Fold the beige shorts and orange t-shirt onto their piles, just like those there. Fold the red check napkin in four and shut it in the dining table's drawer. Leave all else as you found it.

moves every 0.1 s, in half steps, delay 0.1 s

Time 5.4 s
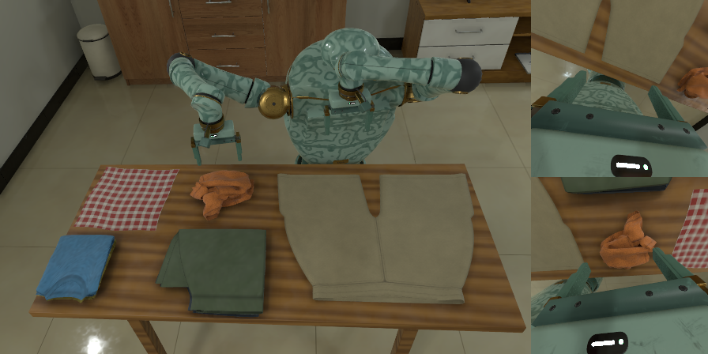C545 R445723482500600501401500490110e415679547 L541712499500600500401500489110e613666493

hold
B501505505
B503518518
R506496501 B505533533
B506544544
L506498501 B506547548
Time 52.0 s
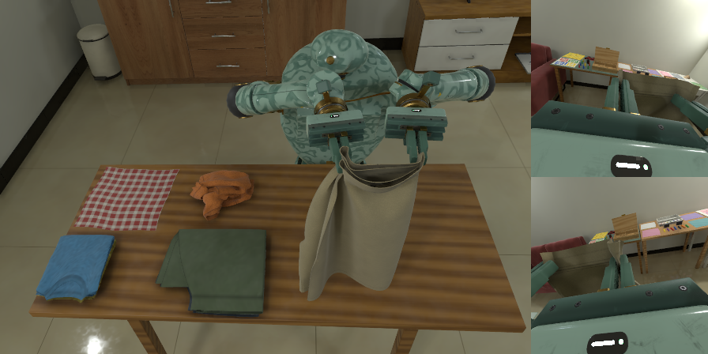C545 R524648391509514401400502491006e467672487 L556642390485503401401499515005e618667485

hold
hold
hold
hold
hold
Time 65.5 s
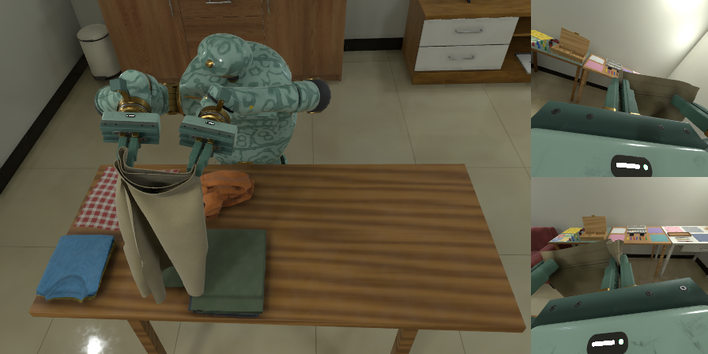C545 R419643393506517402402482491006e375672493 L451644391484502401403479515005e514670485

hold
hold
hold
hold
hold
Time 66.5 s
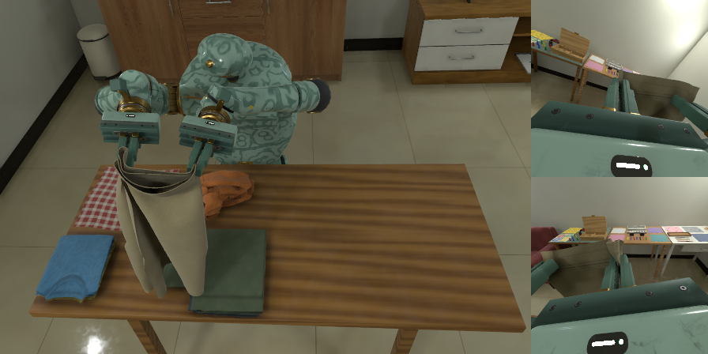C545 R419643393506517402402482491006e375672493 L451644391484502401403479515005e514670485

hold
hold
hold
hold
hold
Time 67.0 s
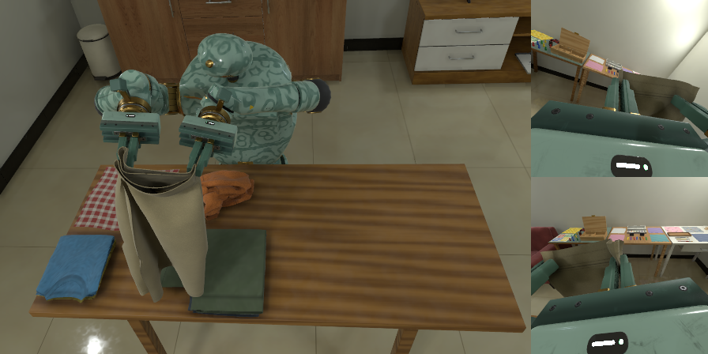C545 R419643393506517402402482491006e375672493 L451644391484502401403479515005e514670485

hold
hold
hold
hold
hold
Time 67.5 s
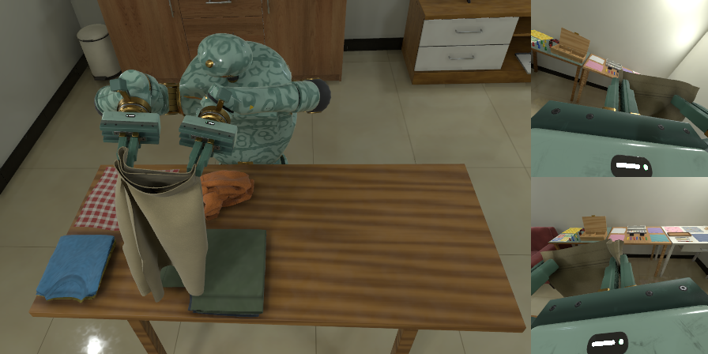C545 R419643393506517402402482491006e375672493 L451644391484502401403479515005e514670485

hold
hold
hold
hold
hold
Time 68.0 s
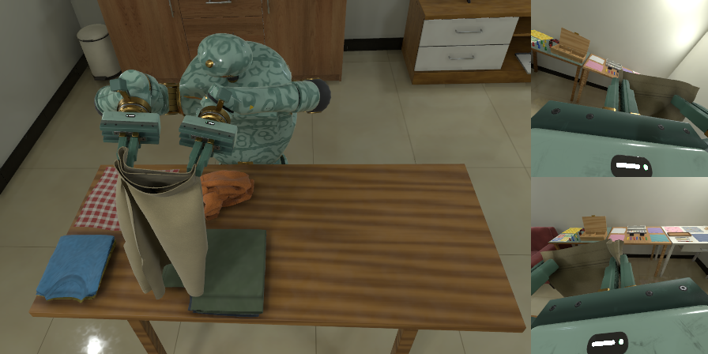C545 R419643393506517402402482491006e375672493 L451644391484502401403479515005e514670485

hold
hold
hold
hold
hold
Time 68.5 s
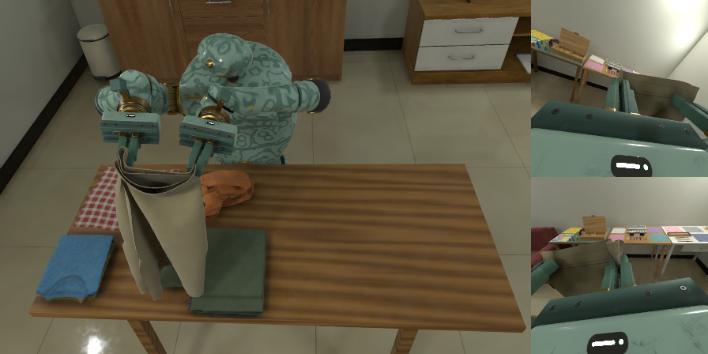C545 R419643393506517402402482491006e375672493 L451644391484502401403479515005e514670485

hold
hold
hold
hold
hold
R498498498498502500500 L505498497500500498500
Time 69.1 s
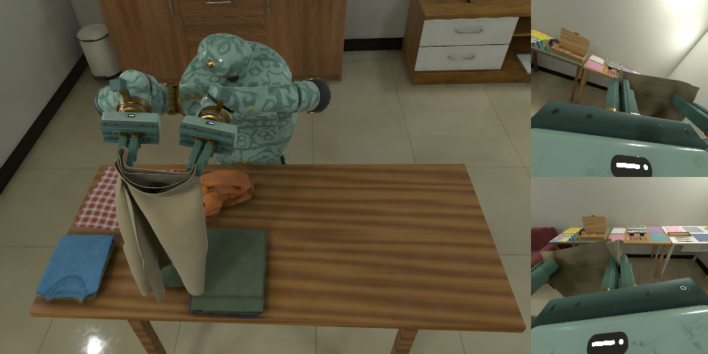C545 R419643393506517402402482491006e375672493 L451644391484502401403479515005e514670485

R502500490498502498500 L508498489499500496500
R507502483499502494500 L513496482499498494500
R510504479497502493500 L514496478497498493500
R508504477497502493500 L514494478497498493500
R508504477497502491500 L514494478497498491500
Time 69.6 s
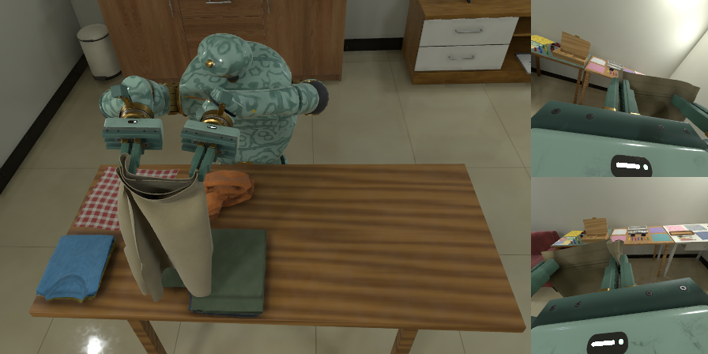C545 R421644388506515401401486492006e379673492 L453643386484501401402484515005e513671484

R510504477497500491500 L514494478497500491500
R510504477497500493500 L514496476497500491500
R510504477497502493500 L514494476497500491500
R510504477497502491500 L514494478497498491500
R512504478497500491500 L514494478497498491500
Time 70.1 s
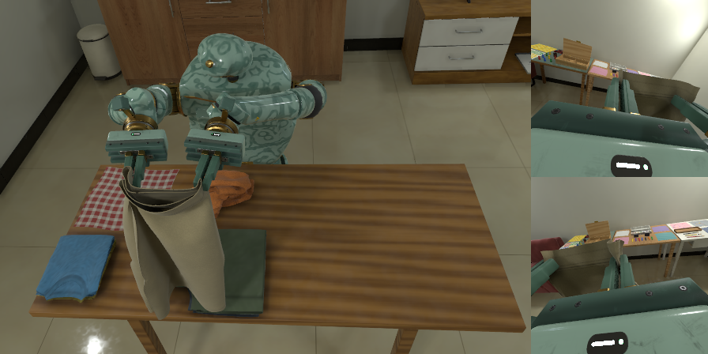C545 R425646382507513401401494492006e386675489 L456642380484501401402492516005e509673483

R510504479497500491500 L514494478497500491500
R508504479497502493500 L514494480497500493500
R507504483497502493500 L513494484499498494500
R506502489 L510494490499498496500
R501500492498500498500 L505496493
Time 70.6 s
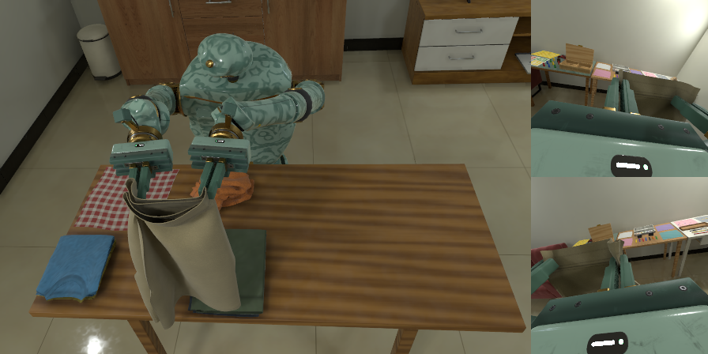C545 R428648376508511401400500492006e397677488 L459642374485501401401499515005e501675483

R501498496498500498500 L507496497498498498500
hold
R497498504
R497498504500502500500
hold
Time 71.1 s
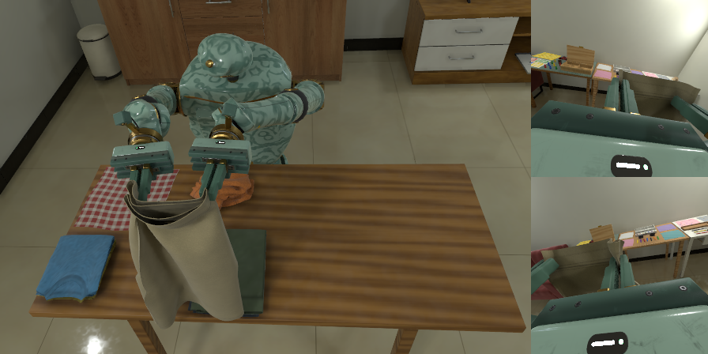C545 R428648375508510401400502492006e398677488 L460642373485500401401500515005e499675483

hold
hold
R497506495 L501506496
R496516489 L502514488
R497526483 L501524482
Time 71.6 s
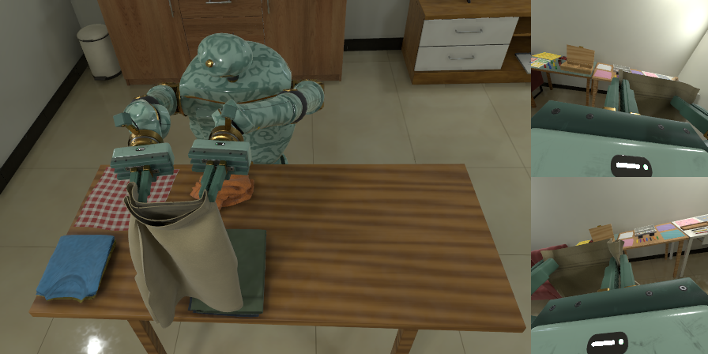C545 R428649374508510401400501492006e399677488 L460643372485500401401500515005e499676483

R495532479 L501530480
R495536479 L501534480
R497536481 L501536482
R495538483 L501538484
R494538485 L500538486
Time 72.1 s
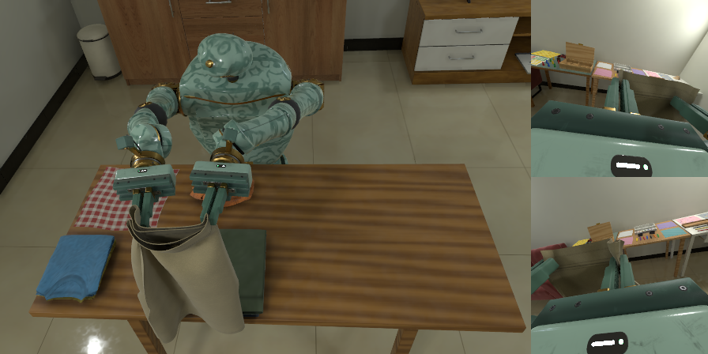C545 R428660368508510401400501492006e401683485 L459654366485500401401500515005e494682481

R496540487 L500540488
R496540487 L502540488
R498540489 L504540490
R497540493 L503542494
R495542495e473516493 L503542496
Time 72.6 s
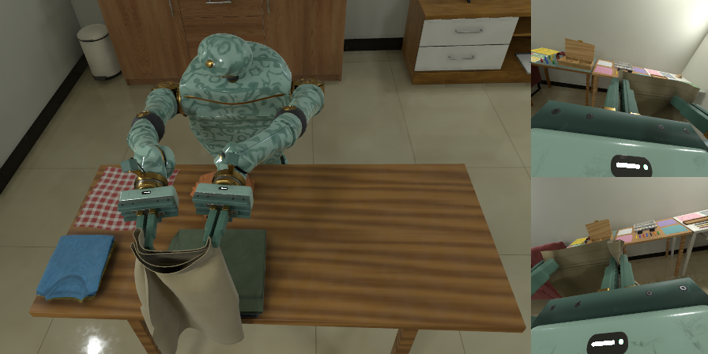C545 R427671364508510401400502492006e397689483 L459665362485500401401500515005e500687478

R497542495e476514496 L501542496
R496542497500502500500 L503542496
R496542497 L502542498e519506495
R496538499 L504540501e519500497
R498530502 L504532501
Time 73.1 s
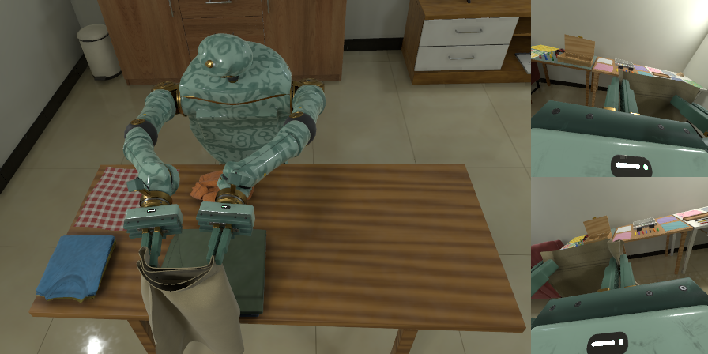C545 R427683363508510401400502492006e392694481 L459677361485499401401500515005e505690476

R498524502 L504524501
R498518500 L504518501
L504508503
L504500503500500500500
R497498504
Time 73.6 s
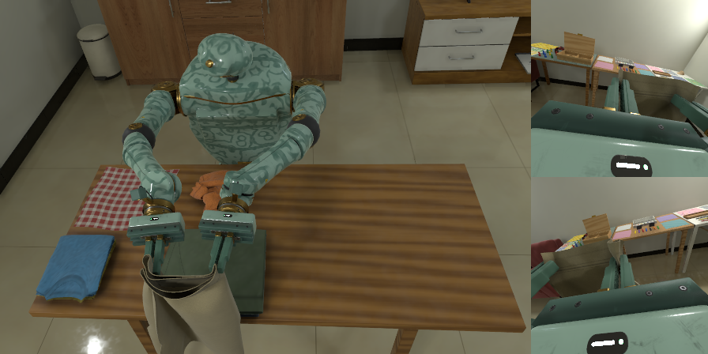C545 R427687363508511401400502492006e390696481 L459681361485500401401500515005e507691475

hold
hold
hold
R500498512 L504496513500500498500
R502500525 L506500525502500498500
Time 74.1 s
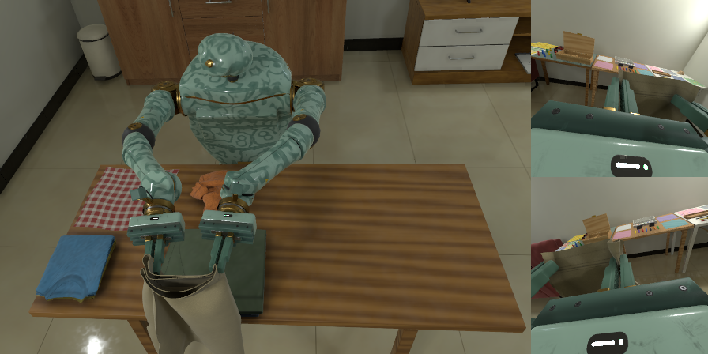C545 R428687363508511401400502492006e390696481 L459681361485500401401500515005e507692475

R504502535502500500500 L510500538e548470506
R505502543504500501500 L511502544502498498500
R506502548 L512504549504498499500
R506504548504502499500 L512504549
R506504546 L512504547504500501500
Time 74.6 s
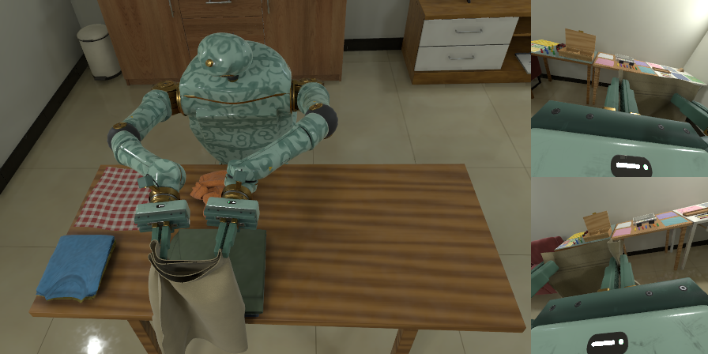C545 R429688374508512401400502492006e379696482 L461683372485502401401500515005e519685477

R506502548504500501500 L512502547504500499500e533462522
R506502548e472494509 L512502549504500499500e526456527
R506500548502502498500e476490510 L512502549504498499500e525462522
R506500548504502499500 L514502549e521466522
R506502548 L512504549504498499500
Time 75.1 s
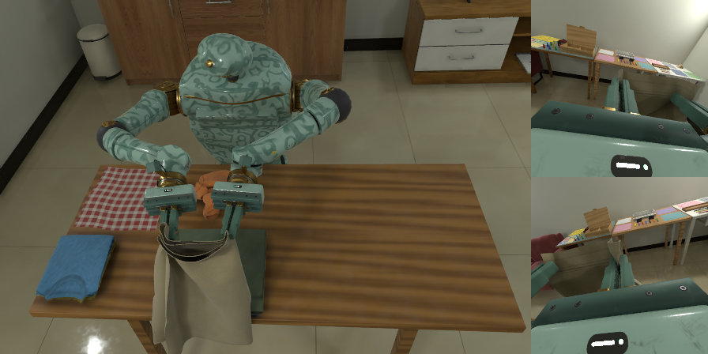C545 R431690388508516402400503492006e370695485 L463684386485505401401499515005e529674483

R506502548504502501500 L510502546
R506500548504502501500 L510500548504498499500
R506500548504500499500 L512500549506498499500
R506500548506500499500 L512502549506500499500
R506500548e490484509 L512502547504500499500
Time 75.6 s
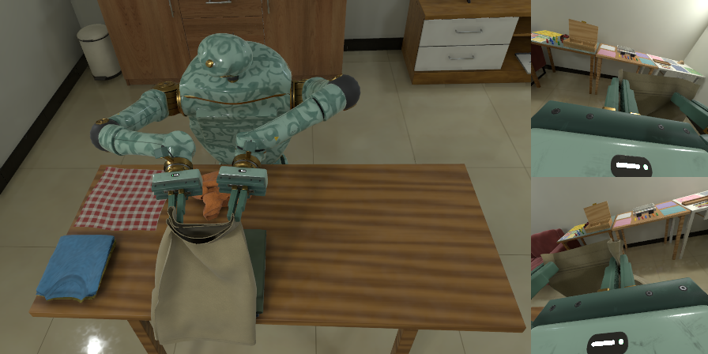C545 R433691400509520402400503492006e365695487 L465685398485510402401499515005e535669489

R508500548504502501500e488484510 L512502547504498499500
R506500548506502499500 L512500549506498499500
R506500548506502499500 L510500548
R508500548504502501500 L510502548504498499500
R506500548504502501500 L510502546506498499500
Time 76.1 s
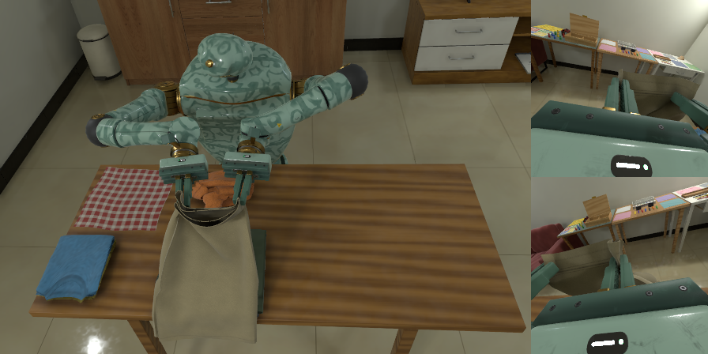C545 R435692412509523403400503492006e363692489 L467686409485513402401499515005e539665493

R505498543506502499500 L509500544
R506498538 L510500538504500499500
R505498529504500501500 L507498530
R503498521 L505498521
R498498512
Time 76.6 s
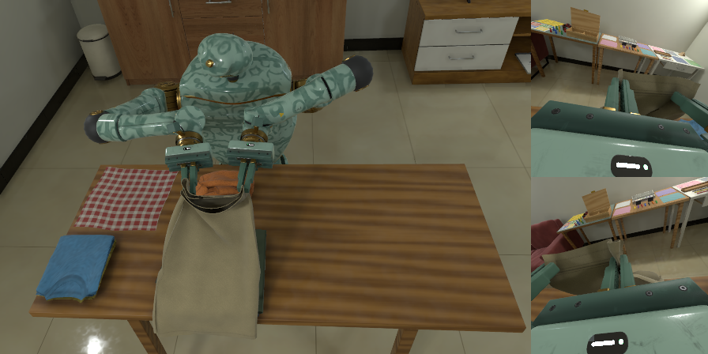C545 R437692421509527404400504492006e362690490 L469686419485517403401498515005e543662498

L503498505502498500500
hold
hold
hold
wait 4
R500500514504502501500 L504502515502500498500
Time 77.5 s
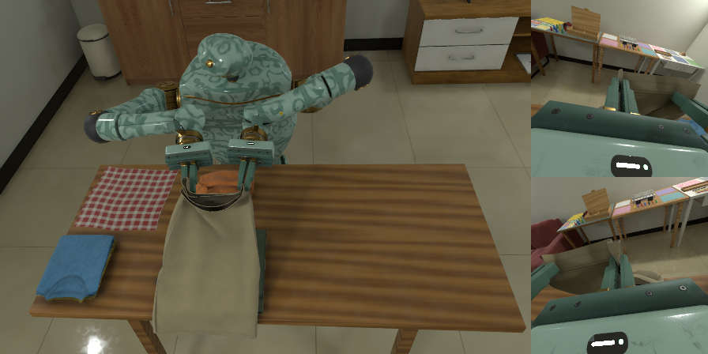C545 R437692422509527404400504492006e362689490 L469686419485517403401498515005e543662498

R502502527508502499500 L505504527507500497500e511500506
R503502539511500498500 L505504539511498498500e515504505
R504504547514500498500 L506508546514498498500e515500509
R503508551516502499500 L506510548516500499500e517500509
R505506552516502499500 L508508550516500499500e515504507
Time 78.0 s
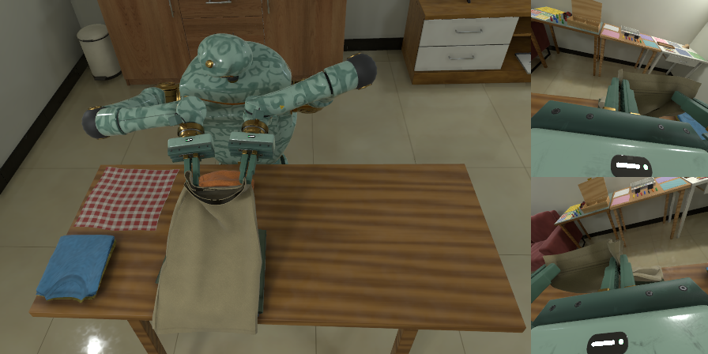C545 R438694432509537408400506493006e362685492 L469688429485527405401497515005e547662500

R505506552516500501500 L508510550517498497500e513502506
R503508551516500501500 L506512548517498497500e511502506
R503506551516502499500 L504510549516500499500e512506502
R505506552516502499500 L506510550516500499500e511510498
R505506552518500499500 L508510550517500497500e509508497
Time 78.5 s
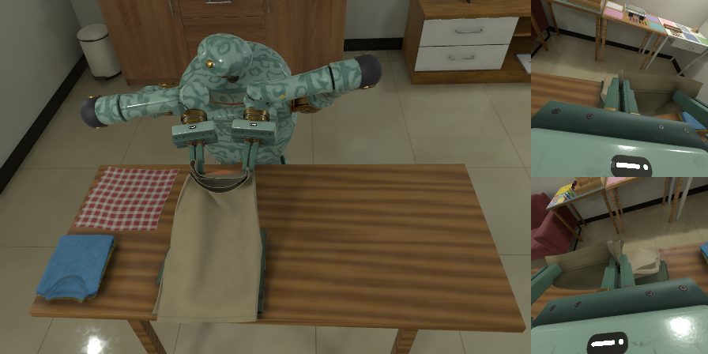C545 R439696444509549413400507494006e362680494 L470691441485540410401496515005e550663501

R505508554518500499500 L506512550517500497500e506504501
R503508553516500499500 L504512549517498497500e504500501
R505508552516500499500 L506512550517498497500e503504496
R505508552518500499500 L506512550516500499500e505506497
R505508552516500499500 L506512548516500499500e503506496
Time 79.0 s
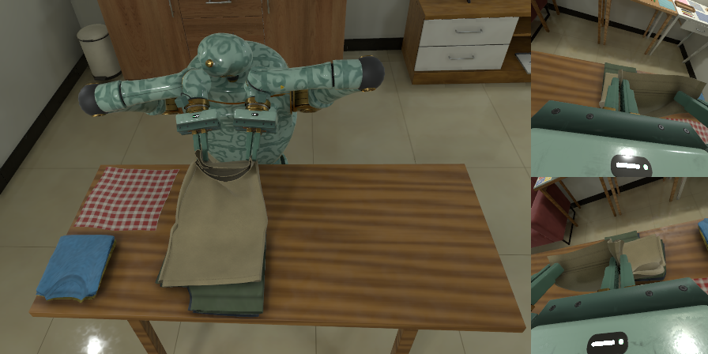C545 R440699459509563423401509495005e362671500 L472695455486555418401495514005e552665500

R504506547514500498500 L505510543514500498500e499508494
R503506541514500500500 L504510537513500498500e498504498
R503504531512500500500 L503508529511500498500e498500500
R503502521 L503504521508498499500
R500500512
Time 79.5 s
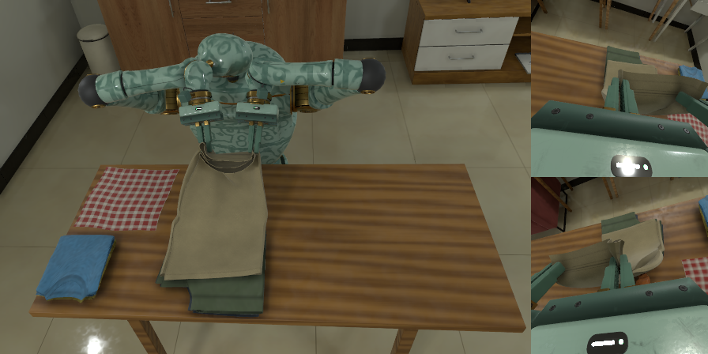C545 R441700468510571430401510496005e363667502 L472698464486564424401494513005e552666500

R499500506502500500500 L501500504
hold
hold
hold
R499490494498500500500 L499490494498500500500
R498482487494500501500 L500480488494500499500
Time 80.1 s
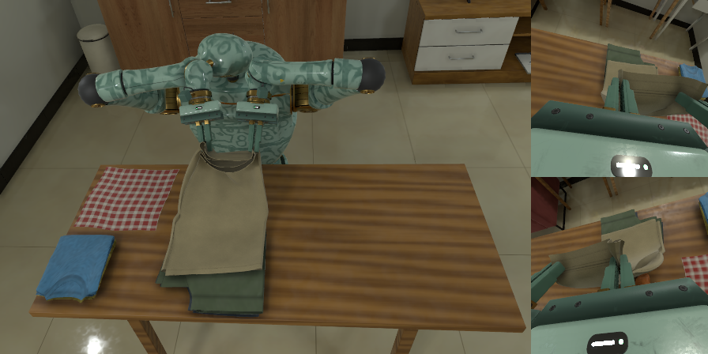C545 R440701469510571431401510496005e363667503 L472698464486564424401494513005e552666500

R495474479490502500500 L499474482490500500500
R496470475488502500500 L498468477488500500500
R495468471487500502500 L496464473488500500500
R495468471487500502500 L497466471488500500500
R495468471488500500500 L497466471486500502500
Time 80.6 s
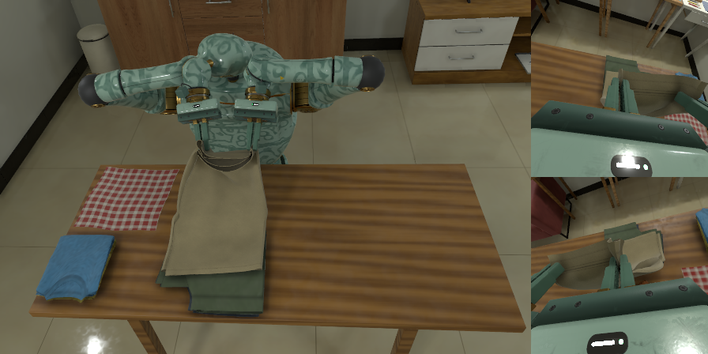C545 R440694462509565425401509496005e363667502 L472691458486558419401495513005e551665501

R495470469486500502500 L499468471486500502500
R495470469486502502500 L497468471488500500500
R495470469486502502500 L497468471488500500500
R496470467487500502500 L497468469486500500500
R496472467488500500500 L497468469486500502500
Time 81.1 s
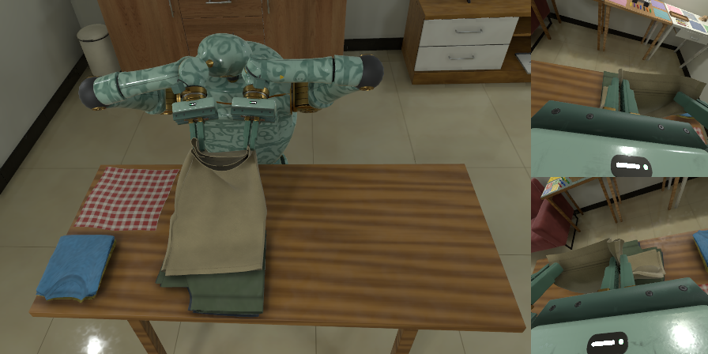C545 R439686453509556417400508495005e363669501 L471682450486548413401496514005e551664501

R494472466486500500500 L497470469486500502500
R494472466486500502500 L495470469486500500500
R494474466486502502500 L495470469486500500500
R494474464486502502500 L497472467487500502500
R494474464488500500500 L497474467487500502500
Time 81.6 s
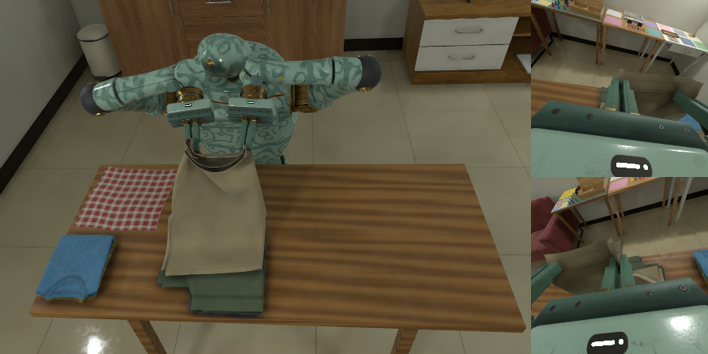C545 R438679444508546412400506494005e364672498 L470674441486537408401497514005e549664500

R494476466490500500500 L497474467488500500500
R494474466489502502500 L496474467490500500500
R494474466487502502500 L497474467490500500500
R494478464488500500500 L497476467488500500500
R494482462488500500500 L496478465488500500500
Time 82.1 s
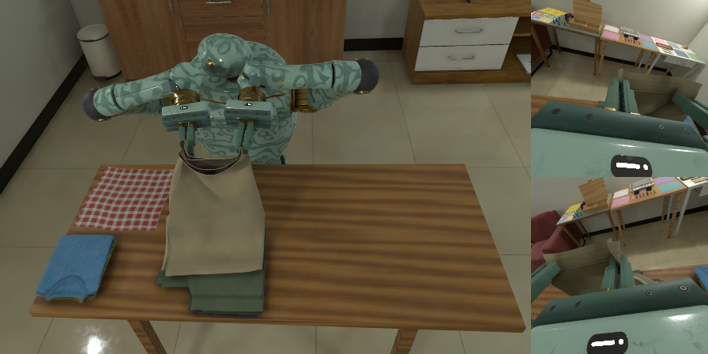C545 R437673434508537407400505493006e365675496 L469668431485527405401497514005e547665497

R494486462490500500500 L496486463492500501500
R495488461492500501500 L499490461492500499500
R493492460494502501500 L496492463494500499500
R492494462 L496492463494500501500
R494496466496500501500 L498494465
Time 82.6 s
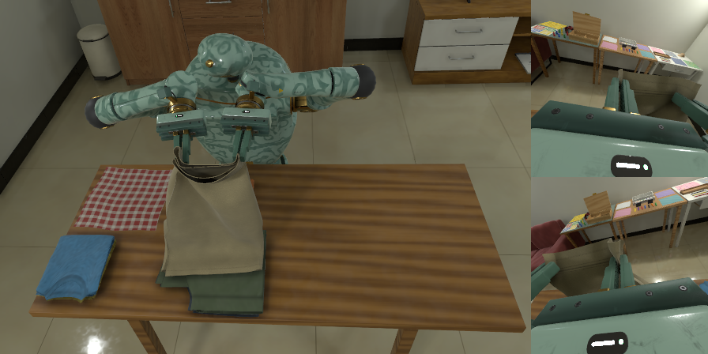C545 R436670423508530405400504493006e366679492 L468664420485520403401498514005e544667494

R497496471 L499496471496500499500
R496496477496500499500 L499496480
R496496485 L500496486
R497496493
hold
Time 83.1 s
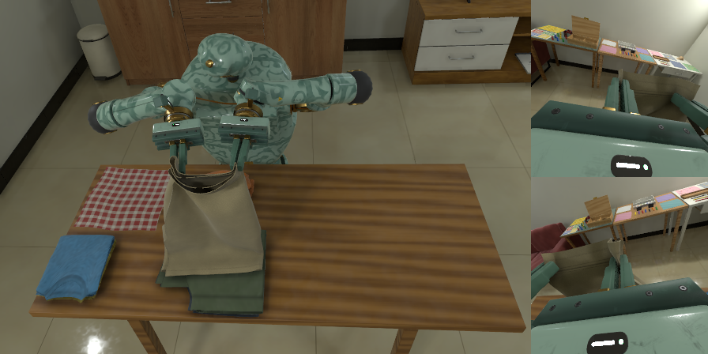C545 R436669415509528404400504492006e368682490 L468664413485518403401498515005e542669491

hold
hold
hold
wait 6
R496494499 L500494498498500500500
R497490495498502500500 L499490494
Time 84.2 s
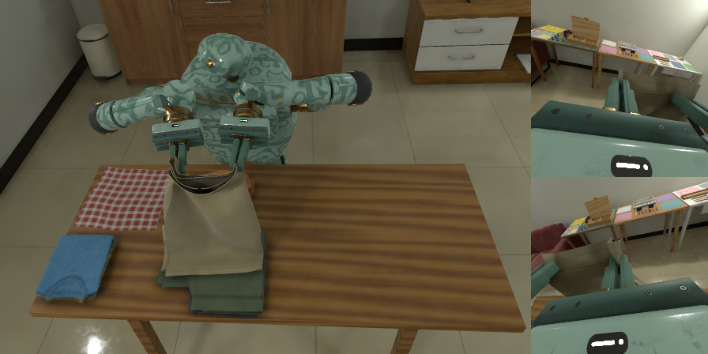C545 R436669415509528404400504492006e368682490 L468664413485518403401498515005e542669491

R495486491 L499488492498500500500
R496484489496502501500 L500484490
R496482487 L498482487496500499500
R496482487 L498482487
R496484489498500500500 L500484490496500499500
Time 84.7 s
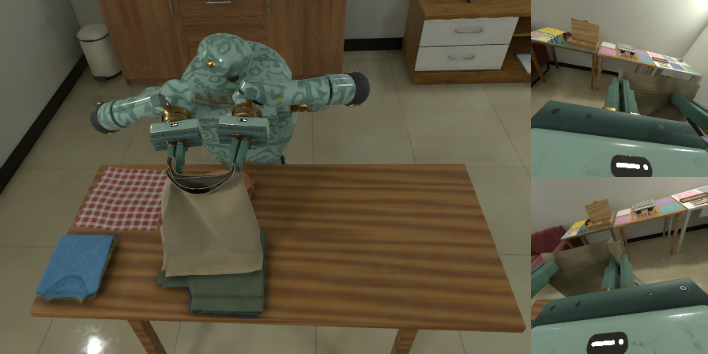C545 R435666411508526404400504493006e370682490 L467660409485516402401499515005e540669490

R495486491496500499500 L499484492
R495488493 L499488494
R497490495 L501492496
hold
L502496502
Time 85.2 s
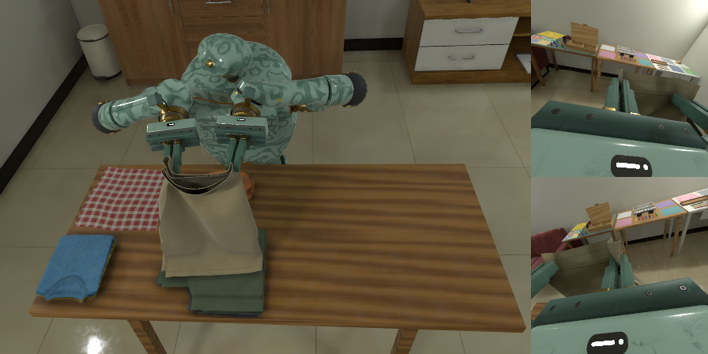C545 R435663409508524403400504492006e371681490 L467658407485515402401499515005e538669490

hold
hold
hold
hold
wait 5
R496490497498500502500 L500490498498500500500
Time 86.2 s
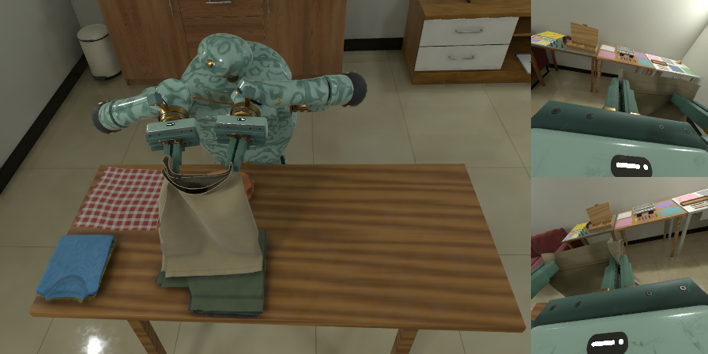C545 R435663409508524403400504492006e371681490 L467657407485514402401499515005e538669490

R495480493 L499480494496500499500
R494472489496502499500 L498472487496498499500
R492466486494502499500 L496464485494498501500
R491462482494500501500 L495462483494500501500
R489462480494500501500 L495464481494500499500
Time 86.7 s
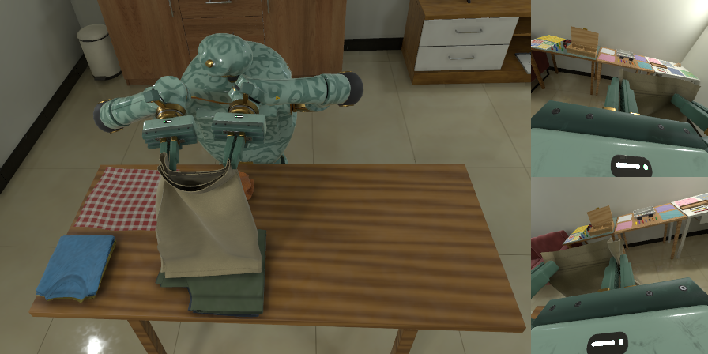C545 R434657405508522403400503492006e374680490 L466651403485511402401499515005e534668489

R490466478494502501500 L494466477494500499500
R488470474494502501500 L494468475494500501500
R489476470492502501500 L493476470492500501500
R487482467492500501500 L491482468492498501500
R486488465494500501500 L490488466
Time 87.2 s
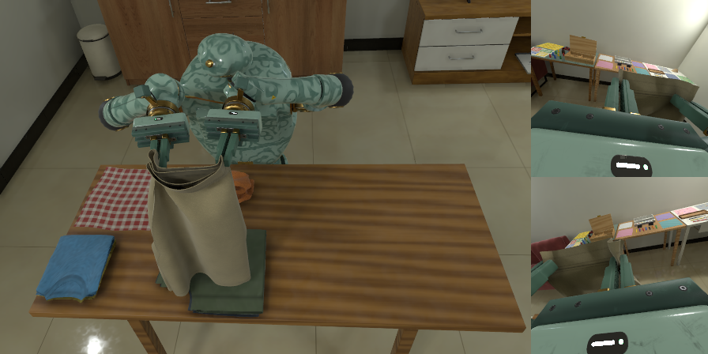C545 R432650399508517402400502492006e378679489 L464644397485507401401499515005e528668487

R486492465 L490490466496500499500
R488494465496502499500 L492494464496500499500
R488494465496502499500 L494496464496500499500
R486496465496502501500 L492494464496500499500
R486496465496500501500 L490494464496500501500
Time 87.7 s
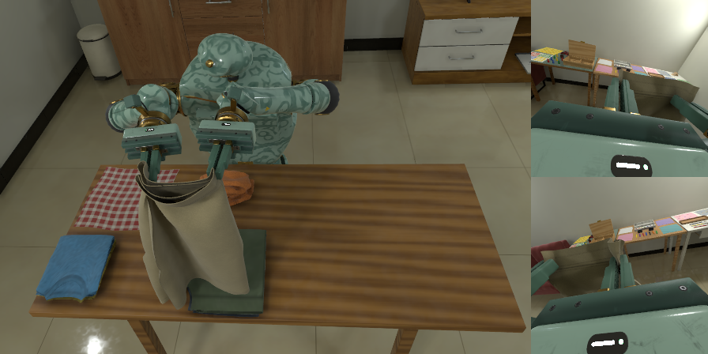C545 R429649388508514401400502492006e383680487 L461643386485504401401500515005e519671484

R486496465496500499500 L492494464
R488496463496502499500 L492496464496498499500
R490498464496502501500 L494498464494498499500
R492502466 L496502465
R491514470 L497512469
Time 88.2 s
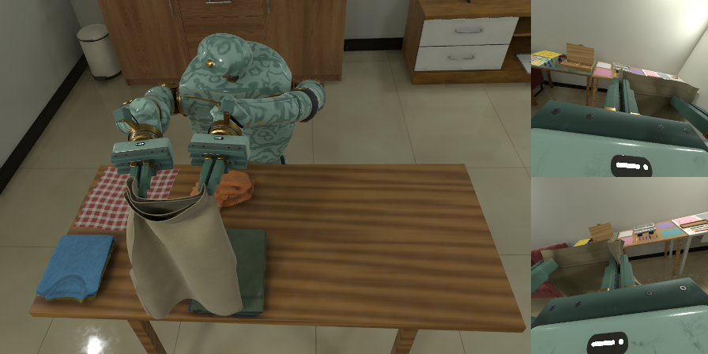C545 R427649377508511401400501492006e394680486 L459643375485501401401500515005e500676483

R492522476 L498520475
R494528479 L499528480
R493530481 L499532482
R497532483 L501532482
R496532485 L501534484e493520493
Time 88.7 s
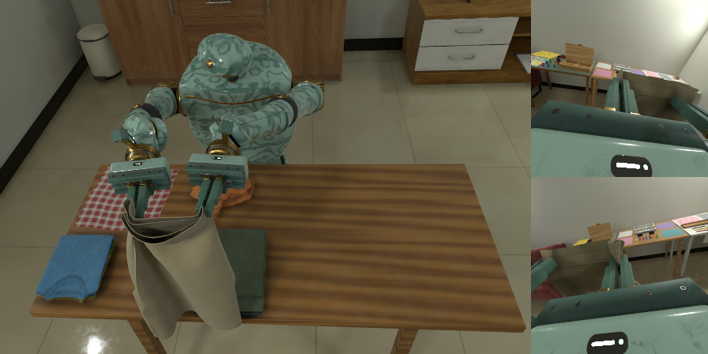C545 R426656370508511401400502492006e398683485 L457650368485501401401500515005e490681483

R496532487 L500532486e495518491
R496536487 L502534486e506518489
R494534489 L500534488e523514484
R495534491 L502536490e533516483
R497536491e485518495 L503538492500500500500e535516484
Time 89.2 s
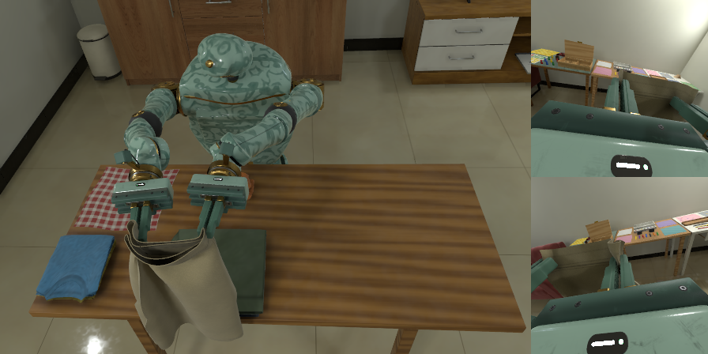C545 R425665366508511401400502492006e397688483 L457659364485500401401500515005e492685481

R497538493 L503540492
R498530500 L504532501
R496538499 L502540500
R495540495 L503542494e524508492
R496538497498502500500 L503540496e521506495
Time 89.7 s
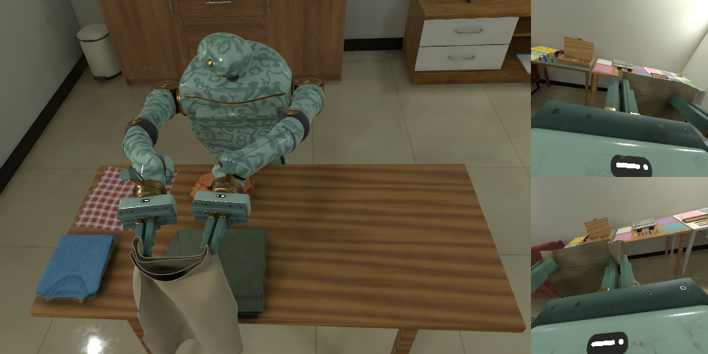C545 R425676364508511401400502492006e392693481 L457670362485500401401500515005e501689477

R496530501 L502532502e517504497
R498526502 L504528503e514500498
R498522500 L504524501e510498500
R496514499 L504516501e506500499
L504506503e504496501
